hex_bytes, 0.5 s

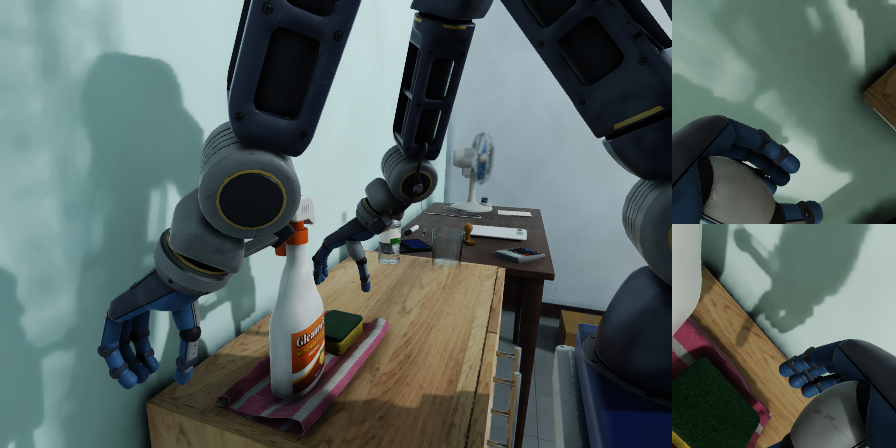R 9 247 655, 0 100 0, -90 0 44, 74, tips 13 -4 104, 18 83 105, 4 83 105, -11 83 102. L -165 220 351, 0 100 0, 96 0 -27, 25, tips 12 -20 105, 17 -58 105, 3 -58 105, -11 -58 102. Camera 352, 0 22 98, 100 0 0

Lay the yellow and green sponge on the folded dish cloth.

6207844F480080080013A8008008008008008008008008008008008007FF800800800800800B0F800800800800800800800800800800800800
